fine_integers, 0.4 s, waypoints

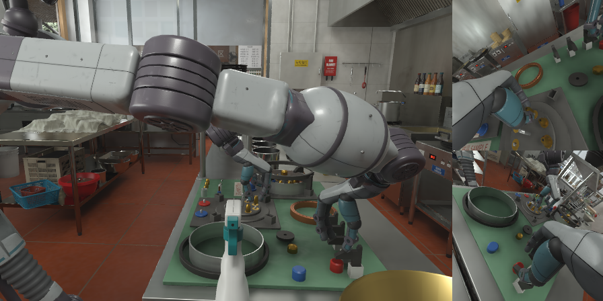R 854 -187 97, 3 -3 -100, -37 93 -4, 44, tips 22 26 153, 30 91 155, 6 91 155. L 717 131 84, 0 0 -100, -99 -14 0, 2, tips 22 -42 153, 24 -73 154, 9 -56 79. Camera 530 -848 466, 8 97 -22, 100 -9 1
85406,-18716,9677,-5804,30636,-552,4419,2165,2630,15261,2972,9082,15477,593,9096,15485,71702,13054,8405,23635,-20625,7,182,2154,-4190,15293,2427,-7263,15434,910,-5561,7875

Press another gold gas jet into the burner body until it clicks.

85426,-18800,6325,-6140,30847,290,5245,1666,1833,15441,2970,9118,15492,592,9090,15489,71581,13190,7711,23611,-20619,57,0,2276,-5375,14927,2613,-6087,15049,910,-5561,7862
